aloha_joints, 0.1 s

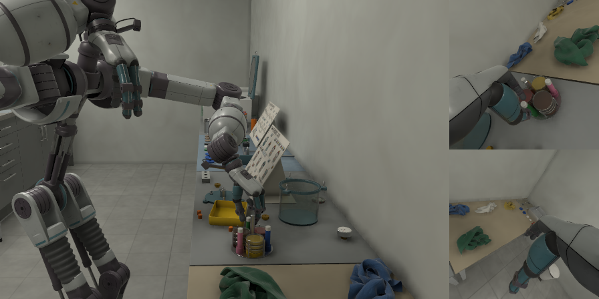R joints 126 81 -72 139 80 -115 90, 460 -387 1298, -1 1 -100, 75 -66 -1, 119, tips 21 -14 152, 30 130 154, 6 130 155. L joints 98 38 -103 113 33 -60 77, 668 7 885, 5 -2 -100, -95 31 -5, 14, tips 21 -34 153, 23 -82 155, 8 -55 92. Torso joints 506. Base. Camera 953 -1176 1417, -29 93 -24, 95 30 1
[1.705, 0.656, -1.806, 1.975, 0.567, -1.048, 1.346, 0.11, 0.021, -0.034, 0.153, 0.023, -0.082, 0.155, 0.008, -0.055, 0.092, 2.199, 1.416, -1.258, 2.426, 1.389, -2.000, 1.567, 1.00, 0.021, -0.014, 0.152, 0.030, 0.130, 0.154, 0.006, 0.130, 0.155, 0.506, 0.000, 0.000, 0.000]

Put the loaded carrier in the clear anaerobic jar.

[1.717, 0.661, -1.797, 1.986, 0.585, -1.059, 1.338, 0.12, 0.021, -0.034, 0.153, 0.023, -0.081, 0.155, 0.008, -0.055, 0.092, 2.199, 1.416, -1.258, 2.426, 1.390, -2.000, 1.567, 1.00, 0.021, -0.014, 0.152, 0.030, 0.130, 0.154, 0.006, 0.130, 0.155, 0.506, 0.000, 0.000, 0.000]
